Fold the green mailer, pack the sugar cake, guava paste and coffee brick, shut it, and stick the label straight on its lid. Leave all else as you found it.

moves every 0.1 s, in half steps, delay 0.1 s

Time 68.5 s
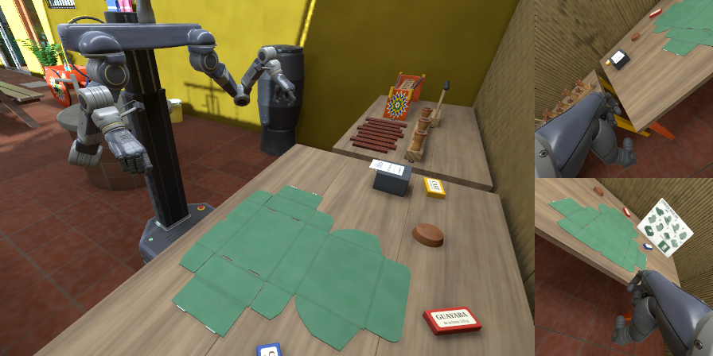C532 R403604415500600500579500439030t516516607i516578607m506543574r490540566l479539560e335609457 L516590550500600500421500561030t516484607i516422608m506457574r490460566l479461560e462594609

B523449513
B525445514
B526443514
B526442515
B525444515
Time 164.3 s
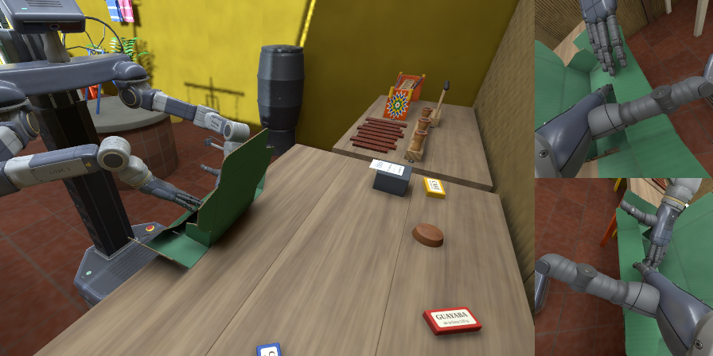C532 R419629402482598490585521548096t622501531i527643597m504661591r485653587l462623585e337580361 L464639434507598517532482593096t622499531i527356596m504342596r482355597l462377585e434593514

Rm499487516r496494509 Li500501501
Rm498486516r496493509 Li500499498m504514515r501499498
Rm497486516 Li500497495r501501500
Rm495486515r500498502 Li500498496
Rm494485515r503503496 Li500501501
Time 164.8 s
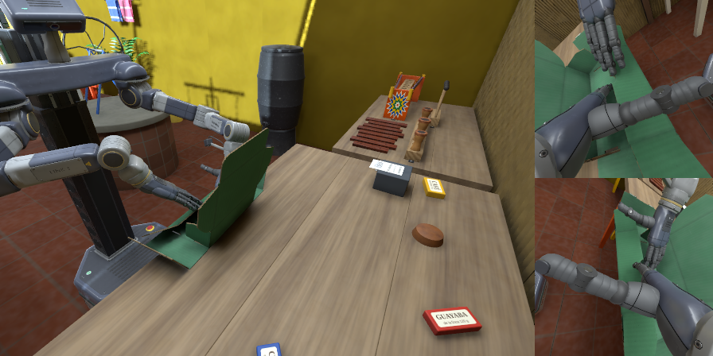C532 R420628403484598490586519548096t622501531i527643597m506657598r479645597l462623585e337580361 L464639434507598517532482593096t622499531i527354593m504342596r483355597l462377585e434593514

Rm493486515r506505493 Li500502503r500501502
Rm493485515r507503495 Li500502503r499503504
Rm493485515r502498502 Li500501502m505514515r499505506
Rm493487513r498496505 Lr499505506
Rm493487513
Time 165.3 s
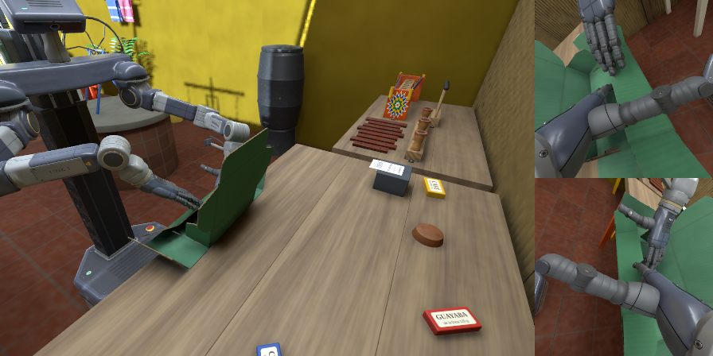C532 R420628403484598490585519549096t622501531i527643597m504656599r485648593l462623585e337580361 L464639434507598517532482593096t622499531i527356596m504342596r482356599l462377585e434593514

Rm494487513r496495507 Lm505514515r499503504
Rm495486514r496494508 Lr499502502
Rm496486514r497492509 Lr499501501
Rm497486514r500493508 Lr499495493
Rm497486514r504499501 Lm506514515r499495493
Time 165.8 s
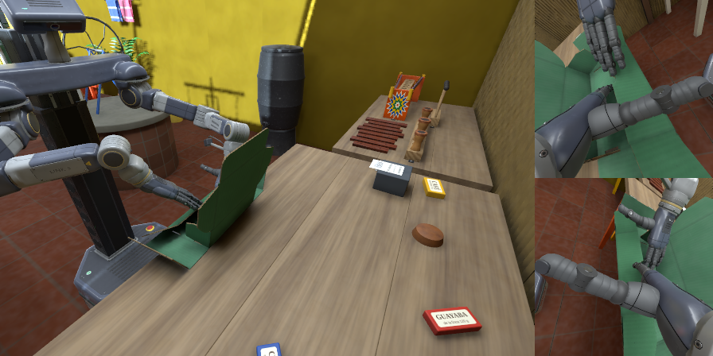C532 R420628403484598490585518549096t622501531i527643597m504655600r479644599l462623585e337580361 L464639434507598517532482593096t622499531i527356596m504343597r482355598l462377585e434593514

Rm498486514r507503496 Lr499495493
Rr510506493 Li500501501r499495493
Rm496486514r511506492 Li500502501m505514515r499495493
Rm494485514r509505492 Lr500495493
Rm493485514r502505493 Li499502502r501500500
Rm493485515r494501498 Lm504514515r501503504
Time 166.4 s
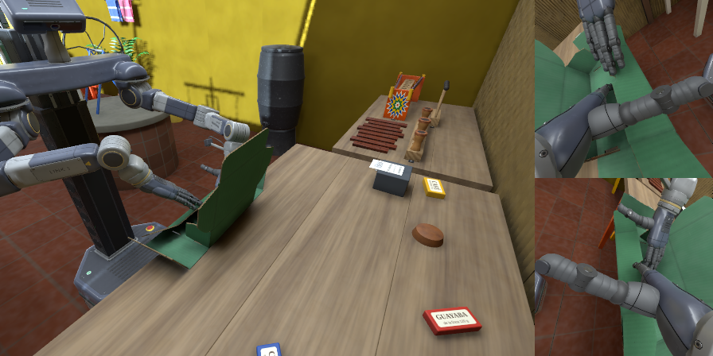C532 R420628403484598490586519548096t622501531i527643597m505656599r491649592l462623585e337580361 L464639434507598517532482593096t622499531i527357596m505342596r481349590l462377585e434593514

Rm493485515r492499501 Li499501503r500504506
Rm493485515r494498503 Li499503504r500504504
Rr495501499 Li500502503
Rm494485515r494503494 Li500501501m504514515
Rm495485515r496502496 Li501501500m504514515r500500501
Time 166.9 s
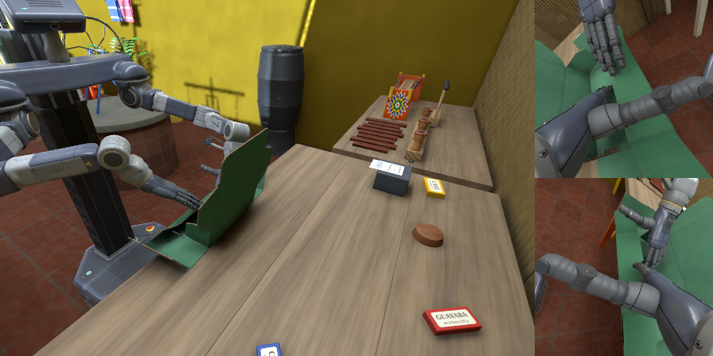C532 R420628403484598490585519549096t622501531i527643597m503656599r481649593l462623585e337580361 L464639434507598517532482593096t622499531i526357598m504342596r482355597l462377585e434593514

Rm496485515r501496504 Li502495493
R491512492496504508500r503495507 Li502495493
R472506497500508500500m497485515r503496506 Li502495493r500500499
R450500502505512491500r502498503 Li501495493r500496494
R430500506508516488500m498485515r504496505e415514482 Li499498497r499496493
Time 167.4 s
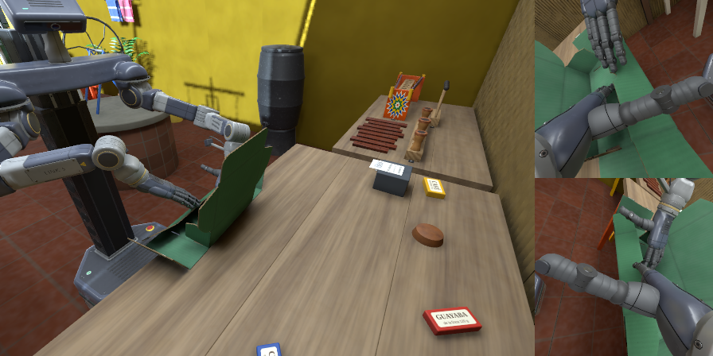C532 R416628404490599494588512547096t622501531i527643597m505655600r481647595l462623585e330583359 L464639434507598517533482593096t622499531i528353593m508342595r483353595l462377585e434593514

R417504506507518489500r505495507e403514486 Li499501501m497514516r499500498
R412518497506518492500m494486514r506492509e397526497 Li499504505m491514516r500503504
R415530484505516496500m491488511r504489512e393530505 Li499503504m485514516r500503505
R421532477500512500500m499505495r498489513e405522513 Lm485514516r501504506
R430534465494510508500m503510490r491486515e419504512 Li500501501m485514516r502505508
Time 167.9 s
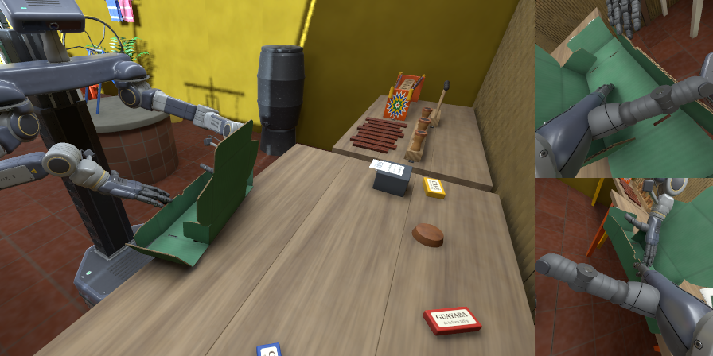C532 R395630403504600499593497536096t622501531i527643597m500643612r489649592l462623585e300590359 L463638434507598516535482592096t622499531i527356596m508341594r481352594l462377585e434593514

R441528450484512518500m504510490r488486515 Lm486515515r503506508
R451520440476512527500m502506494r488486515 Lm486515515r505508510
R461518439473512530500r488485515 Lm486515515r506511512
R467518444477514529500r488486515 Lm486514514r507509510
R481518461488512523500r488485515 Lr507505506
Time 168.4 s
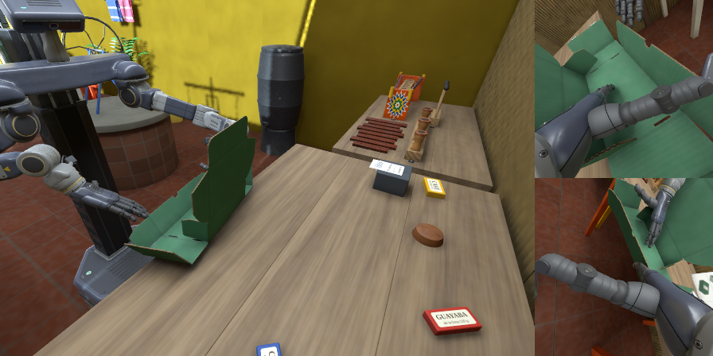C532 R381633389490597480595515527096t622501531i527643597m504653602r478637605l462623585e291583359 L463638434508598516535483592096t622499531i527356597m499345599r485358601l462377585e434593514

Rr500503497 Lm497513513r501499498
Rr505508492 Lm501512513r497495493
Rr507508492 Lm505511513r494495493
R499502498r504505495 Lm508512513r494496494
R500502500498500501500r502502498 Lm508515515r498501500
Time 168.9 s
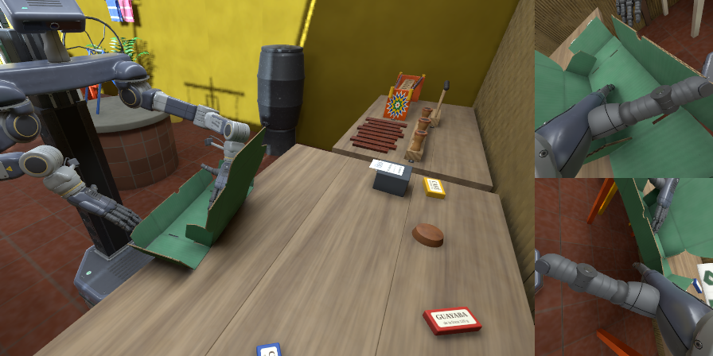C532 R380633388485597478595520525096t622501531i527643597m504653602r481643599l462623585e293581358 L464639434508598516534482592096t622499531i527356597m503343598r481353594l462377585e434593514

R507500489497496503500 Lm507514515r502502503
R520498468498488504500 Lm505515515
R530498452498482507500e525484493 Lm503515515r502501502
R535498448498482507500e532482492 Lm500515515
R538498451498478507500 Lm498515515r500501501
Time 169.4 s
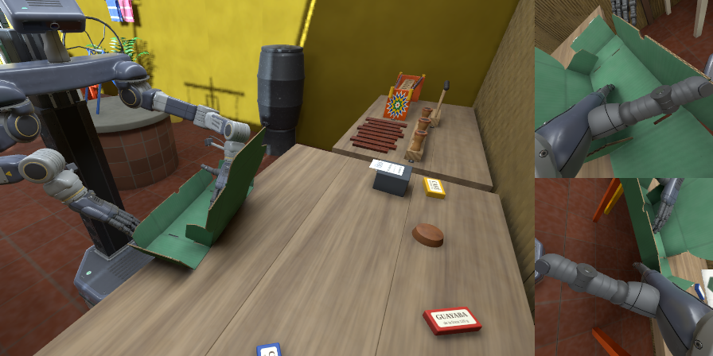C532 R385633380483595475591525534096t622501531i527643597m504653602r482645598l462623585e297579357 L464639434507598516533483593096t622499531i527356597m507344599r482354597l462377585e434593514

R541500456498474504500l498500500 Lm496515515
R548500461498470501500l496500500 Lm495515515
R552500465500468500500r499501499l498500500 Lm495515515
R552502473500466500500r498502498l501500500
R551502484500466497500r497503497l502501499
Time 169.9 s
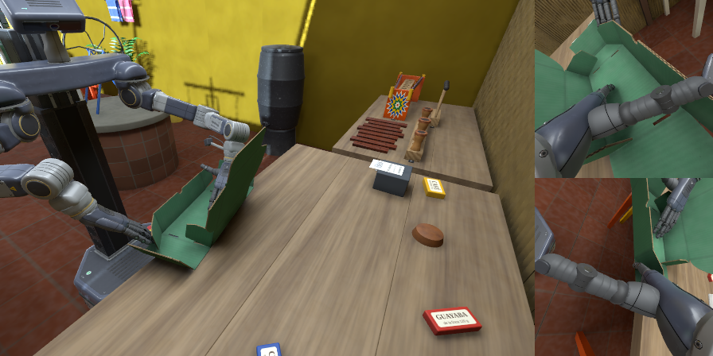C532 R398633368488595470577528557096t622501531i527643597m504653602r483644598l459623585e309579356 L463638434507598516534483593096t622499531i527356597m503344599r482355597l462377585e434593514

R549502491500464497500r497502497l502500499e551500502 Lm499515515
R547502495500464500500m499502497r499500500l501500500 Lm500515515
R548502499502466499500m499503495r501500499 Lm501515515
R549504503503466497500m499505493 Lm502515515
R549504509502464496500m499507492r501502497 Lm503515515
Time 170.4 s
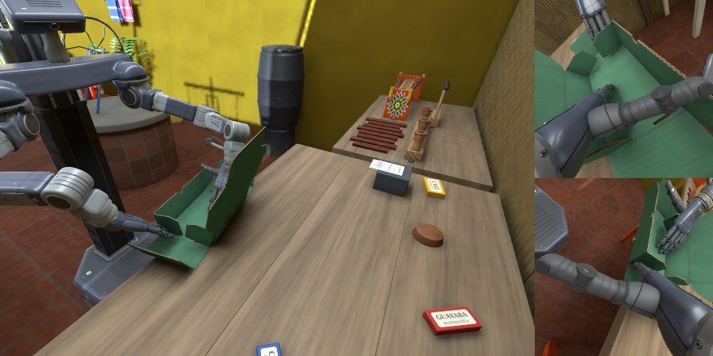C532 R412633366500595470554526580096t622501531i527643597m504652602r481645598l461624585e324581357 L464638434507598516534483593096t622499531i527356597m504344599r482355597l462377585e434593514

R548504520503464497500i500502498m500504496r500503496
R541504531503470497500i501504495m500500501
R529502541502478499500i502506493m501497505r500503496e536496512 Lm501515515
R515500537500488500500i503505493m501496504 Lm499515515
Ri503503496 Lm498515515
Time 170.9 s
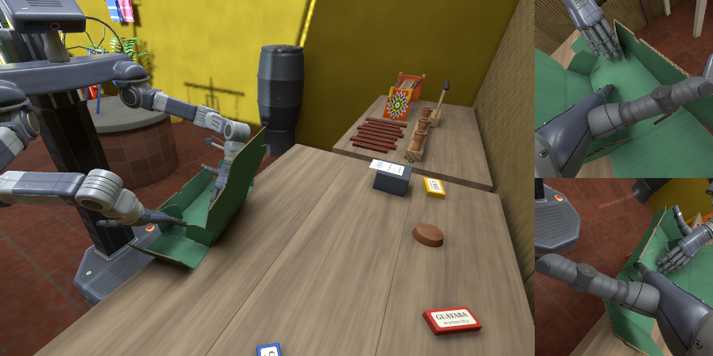C532 R424634374510596474530523593096t622501531i527646593m504654601r482645597l461623585e338582361 L464638434507598516533483593096t622499531i527356597m505344599r482355597l462377585e434593514

R500502503500498500500i503500500m500501498 Lm497515515
Ri502496505m500504494
Ri501494508
Ri499494508
Ri497494507
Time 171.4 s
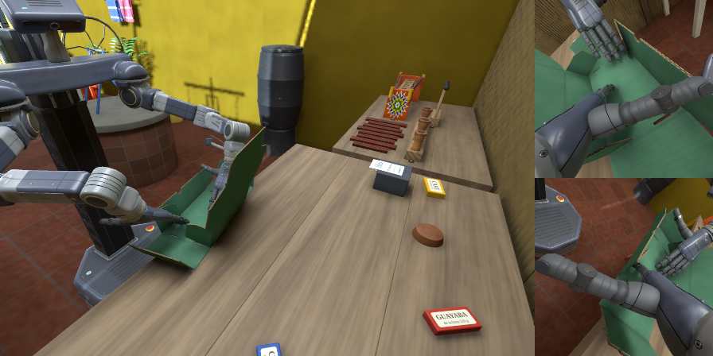C532 R424634375510596474529522593096t622501531i528643598m505653603r482646597l461623585e339582362 L464638434507598516534483593096t622499531i527356597m504344599r482355597l462377585e434593514

Ri497497503 Lm499515515
Ri498504494 Lm500515515
Ri500505493
Ri503505493 Lm501515515
R502500499i506507490
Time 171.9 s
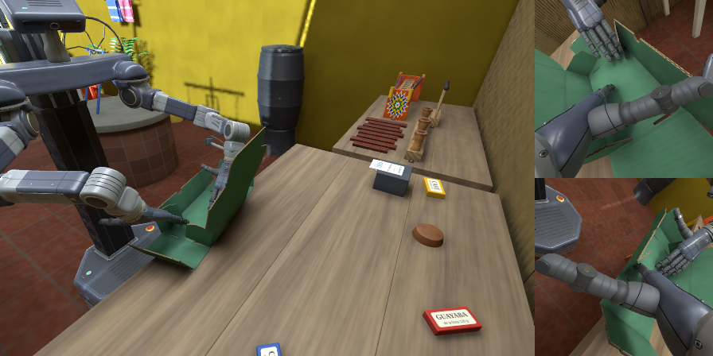C532 R424634375510596474529523593096t622501531i524643597m505653603r482646597l461623585e339582362 L464638434507598516534483593096t622499531i527356597m504344599r482355597l462377585e434593514

Ri508507491
Ri507502498
Ri503495507
Ri499495507
R499502498500502500500i494495507
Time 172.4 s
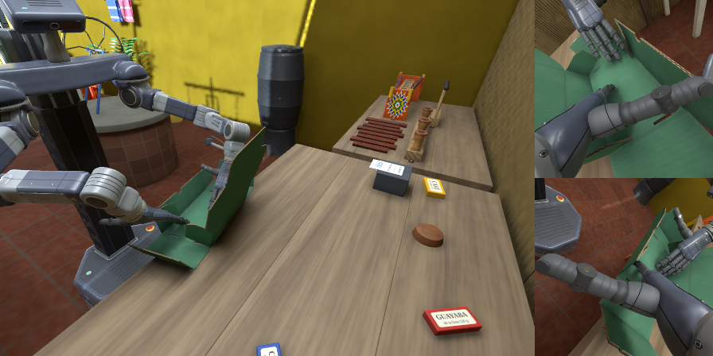C532 R424634375510596474529523593096t622501531i531645595m504653603r482646597l461623585e339582362 L464638434507598516533483593096t622499531i527356597m505344599r482355597l462377585e434593514

R490500490502508506500i491495507
R478496482506516513500i490495506 Lm499515515
R471494474508522516500i494498502
R467494470508524516500i502503495
R460490458510526512500i510505494
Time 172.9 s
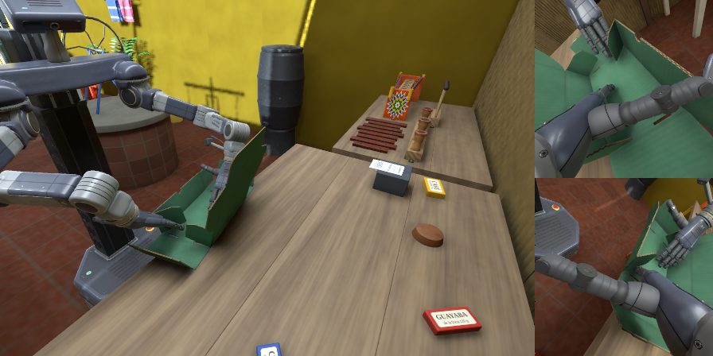C532 R418634370497597478540522589096t622501531i519639602m504653603r482646597l461623585e337581361 L464638434507598516533483593096t622499531i527356597m504344599r482355597l462377585e434593514

R455482449514524504500i510505494e457496486
R462466451515516496500i504505493e457488486
R473454460515506493500i500505493r500501498
R487468477
R498490494
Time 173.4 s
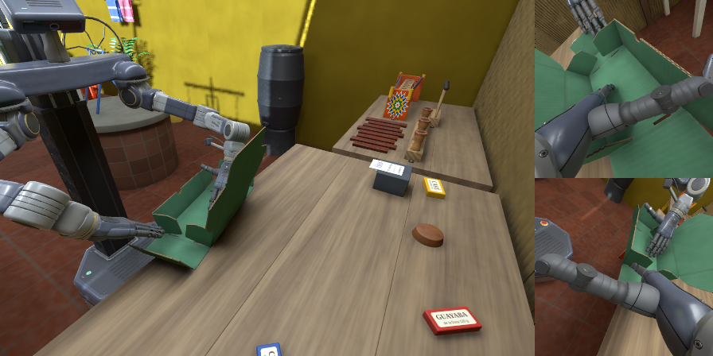C532 R409625359495599491552510585096t622501531i527643598m504653603r482645598l461623585e328579358 L464638434507598516533483593096t622499531i527356597m504344599r482355597l462377585e434593514

R501500502500500500500i500503496r500503496
hold
R502500499498500501500i500502497
R515500490491496505500r500502497
R532500482484490508500 Lm500515515
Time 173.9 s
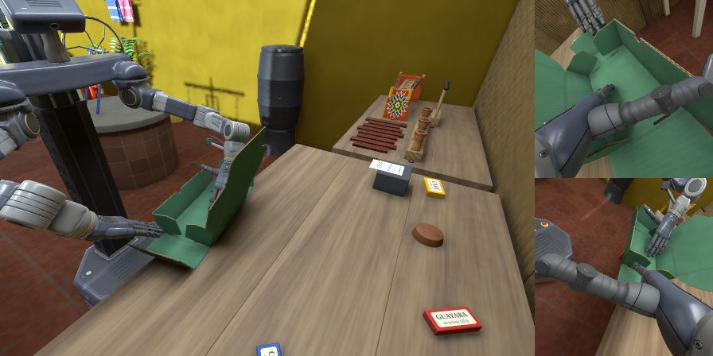C532 R409625358494599490552512585096t622501531i527644597m505653603r482646597l461623585e328579358 L464638434507598516533483593096t622499531i527356597m504344599r482355597l462377585e434593514

R542498479479488512500
R548500476476486512500 Lm501515515
R546510478476486512500
R539522481479490509500 Lm500515515
R523534487488494505500
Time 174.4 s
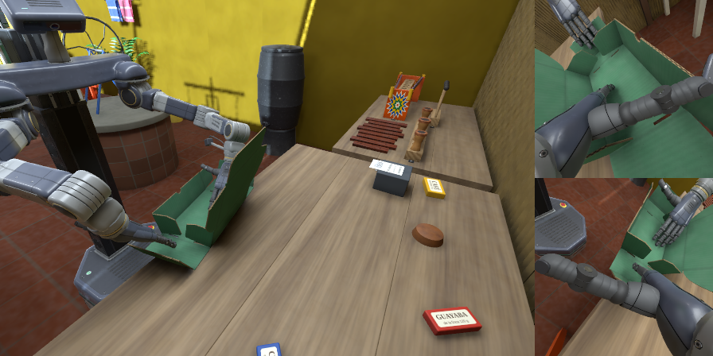C532 R421626351486594469539534586096t622501531i527643597m504653603r483645598l461623585e347573365 L464639434507598516533483593096t622499531i527356597m505344599r482355597l462377585e434593514

R508542491496498501500 Lm499515515
R496540485
R490534482m500504494 Lm498515515
R491526486498502501500m499505492e499504498 L499520506516502497500
R493518495m500505492 L504520505m500515515
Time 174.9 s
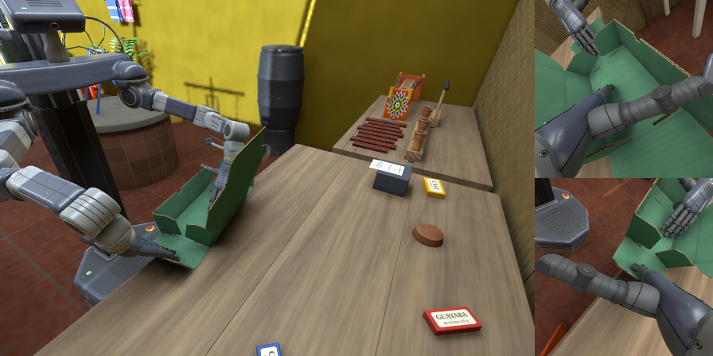C532 R421634347487594468538535586096t622501531i527643597m504659594r483645598l461623585e352576368 L463638434507598516534482593096t622499531i527356597m503344599r482355597l462377585e434593514

R490514500494504505500i500504495m500505492r499505493 L508520501516504497500m501515515
R485512504494508505500i500505493m500502496r499505493l499499501 L512518498516508497500m501515515
R482510507494510505500i501505493m501497504r499505493l498500499 L512518495516510497500
R482508510495510504500i502504493m501489516r501505493l497500499 L513520494516510497500m497514514
R479508509497512505500i503504493m503488517r502504493 L515520493517512496500m494514514l499500500
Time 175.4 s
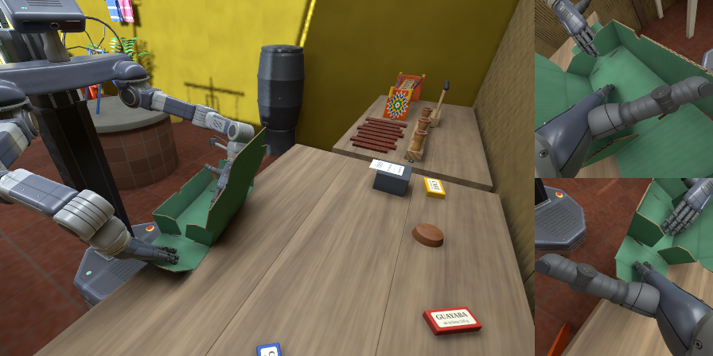C532 R419635348484593468544536582096t622501531i527649590m502663587r481651590l460624584e347576365 L466638433508599515540483590096t622499531i527356597m508345600r482355597l462377585e434591510

R476508509497512505500i501500500m506487517r502499501l501500501 L518520490516512495500m490513513l497500501
R475510507497512505500i499498503m509487517r500497505l503500501 L518520488516510495500m486513513l496502502
R475510507497510505500i499497505m513487516 L517520489516508495500m486512512l495502502
R478510508495508507500i499497504m515486516r499499502l501500500 L514518491516508495500m486513512l496502502
R482512507495506507500m514486516r500498503l500502497 L512518493515504493500m486514513l498500500
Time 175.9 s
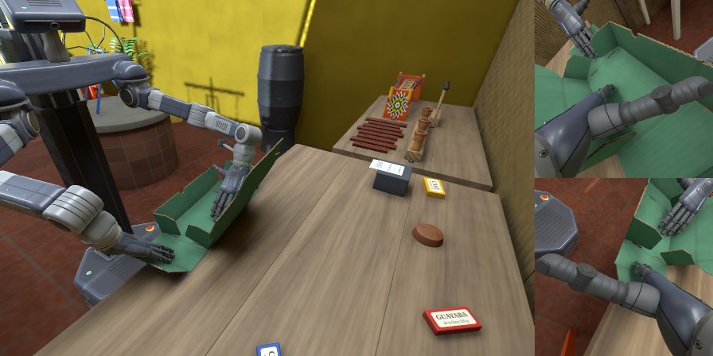C532 R414634351481594472556534576096t622501531i527646594m504659594r482648594l461623586e338577361 L471639429510599514553483583096t622499531i527356597m503344599r482355597l457378586e432586498

R484512505i499498502m514485515r500498502 L510518497515500493500m489514514l502499498
R485508504496498508500i500498502m512485515 L507518499515498493500m492514513l504497497
R485488507501496504500m509485515r500501498l499503496 L506518501m497515515
R485462513509492498500m503488513r500503496e484480493 Lm500515515l502497497
R486436517516488492500m492493509l500502497 L503518503516496495500m502515515l501499499
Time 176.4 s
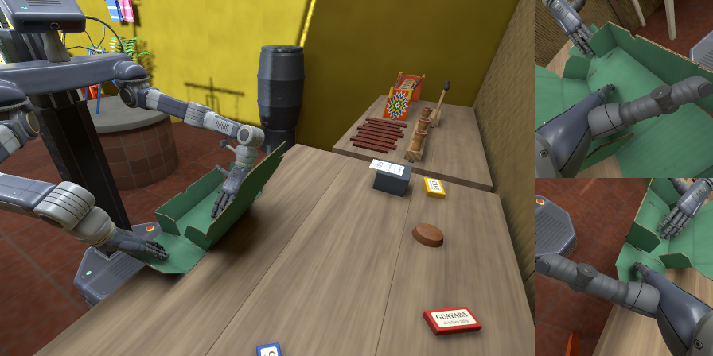C532 R411632353482595475557531576096t622501531i527643597m514647607r483644599l461624584e335578360 L472639428511598513555483582096t622499531i527356597m502344598r482355597l460376584e431584494

R487422519521488488500m490504497l500500499 Lm503515515l501500500
R488428517520490486500m493507493 Lm503515515
R491442515517492489500m497507492l500502497 Lm502514514l500501501
R495466509m499504495 Ll500501501
R500490503504500499500m500502498 Lm499513514
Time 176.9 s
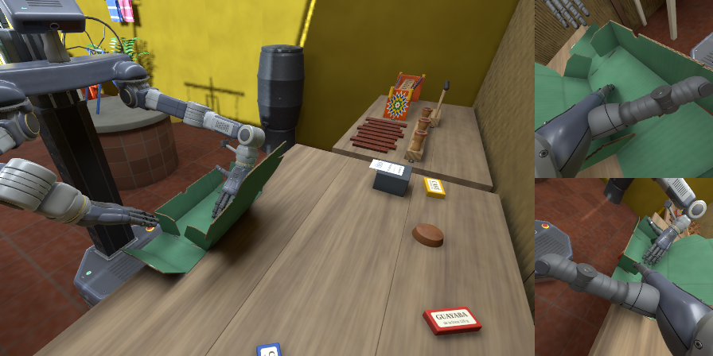C532 R408614358495599490552511585096t622501531i527643597m504652603r483645597l462623586e329574358 L472638428511598514554482582096t622499531i527356597m506344599r482355597l461376584e431583493

R501500502 Lm497513513
Lm495513513
Rl499502497 Lm494513514
Lm493511512
R491504505500506500500e479498496 Lm493511512
R473510517502518499500 L498518504513498494500m494512513
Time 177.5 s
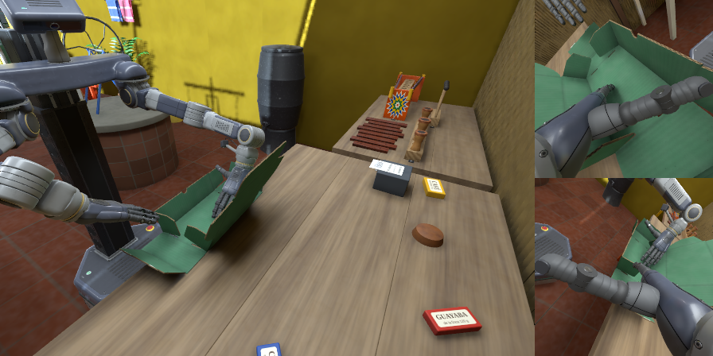C532 R408614359495600491553510584096t622501531i527643597m504653602r483645597l461623585e327574357 L472639428511598514555482582096t622499531i527356597m504343597r482355597l461377585e431583493

R457514530503528497500
R450514543505532496500
R448512556508534494500e405526500 Lm496513514
R443512570508534491500e398524508 Lm498513514
R441512579508534491500e400528517 Lm499514515
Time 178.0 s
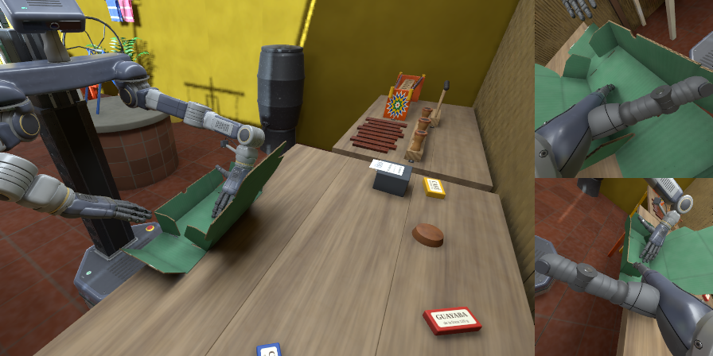C532 R397617369496600496572506569096t622501531i527643597m504653602r483645597l461623585e308579356 L472639428511598514555482582096t622499531i527356596m503343597r482355597l461377585e431584494

R445514584506534492500e410524522 Lm500514515
R463526584506530495500e438518519 Lm500515515
R492544584504524499500e481514508 L501518504
R515556581501518502500
R526560577500516503500 Lm499513514
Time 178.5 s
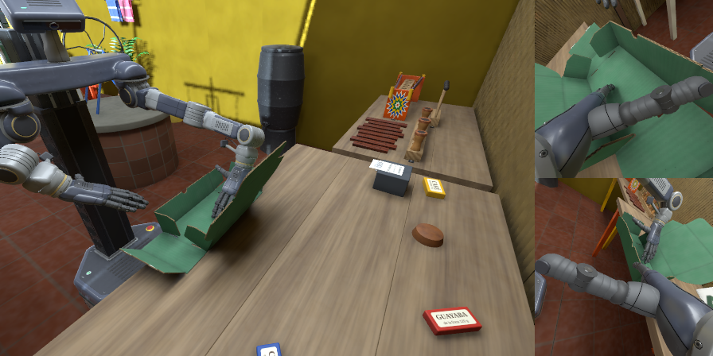C532 R386623391502600501590498544096t622501531i527643597m504653602r483646597l461623585e289585360 L472638428511598514554482582096t622499531i527356596m505344599r482355597l461377585e431583493

R532546561500512503500 Lm498512513
R537520539498508501500 Lm497512513
R531502516 Lm496513514
R517492499 Lm495514515
R489492478503500495500e468500505
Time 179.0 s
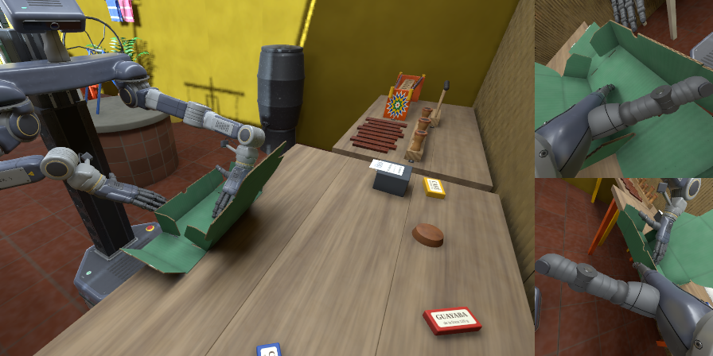C532 R395632405500600500594500535096t622501531i527643597m504653602r483646597l461624585e303587358 L473639428511598514554482582096t622499531i527356596m505343598r482355597l461377585e431583493

R458496455507498486500l498504495e402518523 Lm494515515
R438494437508496478500l499503496e365534546
R438488424510496471500l500500499 Lm494515515
R462480422513494469500l501498503 Lm495515515
R498472424516492469500l501497503
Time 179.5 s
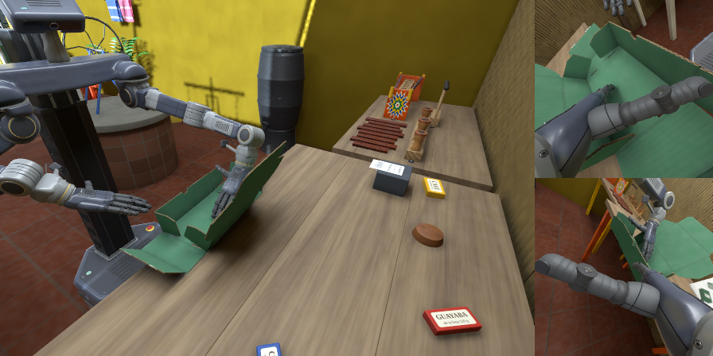C532 R384630392516599506592483536096t622501531i527643597m504653602r483646597l460626581e278594367 L472638428511598514555483582096t622499531i527356596m503344599r482355597l461377585e431583493

R527466429514490470500 Lm497515515
R544460433514490470500 Lm498515515
R553458436514490470500e555528486 Lm499515515
R556458436514492470500e562518481 Lm500515515
R553460438516492472500e564514481
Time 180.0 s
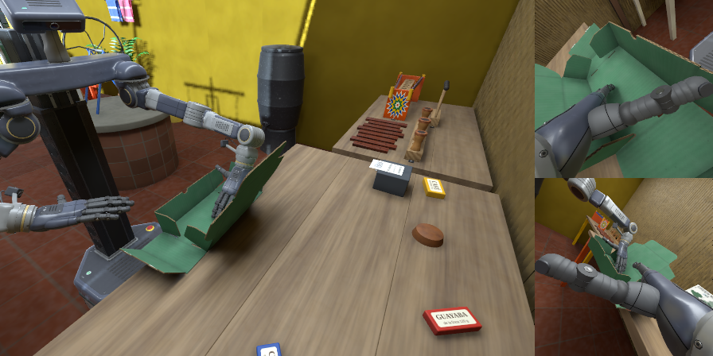C532 R392619373543587522578451539096t622501531i527643597m504653602r483646597l461623585e281607372 L472638428511598514555483582096t622499531i527356596m504344599r482355597l461377585e431583493

R548464445514492473500e563510482
R534474462508494481500
R514490483504498492500 Lm497515515
Lm496515515
Lm495515515
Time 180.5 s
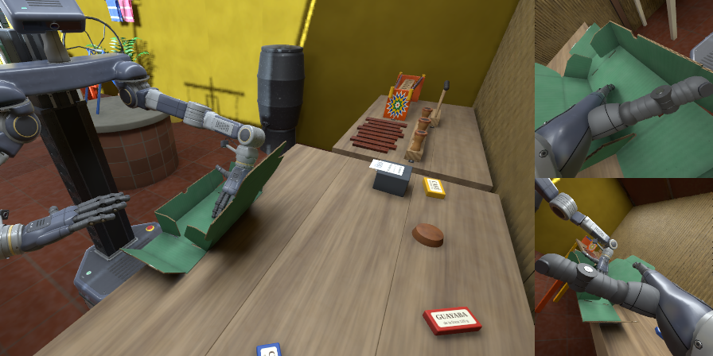C532 R403610361558574534564433538096t622501531i527643597m504653602r483646596l461623585e295609368 L472638428511598514554483582096t622499531i527356596m506344599r482355597l461377585e431583493

Lm495515515
Rt500498505i499499502 Lm494515515
Rt491489532i498491510m500494506r500499501l501500501
Rt469481558i496480518m500483514r501490510l502498503
Rt441480567i496473521m500468519r503480517l505492510
